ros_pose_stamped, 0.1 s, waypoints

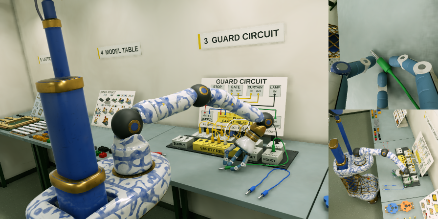R 467 -177 759, -50 47 -73, 52 -50 -69, 28, tips 0 -23 147, 19 9 146, -19 9 146. Base. Camera -554 -710 1322, 74 63 -24, 63 -77 -12
pose: {position: {x: 0.4672, y: -0.1767, z: 0.7586}, orientation: {x: -0.854, y: -0.365, z: 0.147, w: 0.339}}
gripper: {position: 0.0275}
thumb: {thumb_x: 0.0000, thumb_y: -0.0232, thumb_z: 0.1471}
index: {index_x: 0.0190, index_y: 0.0089, index_z: 0.1459}
middle: {middle_x: -0.0191, middle_y: 0.0090, middle_z: 0.1459}
base: {forward: 0.0000, left: 0.0000, turn_left: 0.000}

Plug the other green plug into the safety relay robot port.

pose: {position: {x: 0.4669, y: -0.1760, z: 0.7561}, orientation: {x: -0.856, y: -0.361, z: 0.145, w: 0.340}}
gripper: {position: 0.0230}
thumb: {thumb_x: 0.0000, thumb_y: -0.0182, thumb_z: 0.1471}
index: {index_x: 0.0157, index_y: 0.0095, index_z: 0.1467}
middle: {middle_x: -0.0162, middle_y: 0.0096, middle_z: 0.1468}
base: {forward: 0.0000, left: 0.0004, turn_left: 0.000}
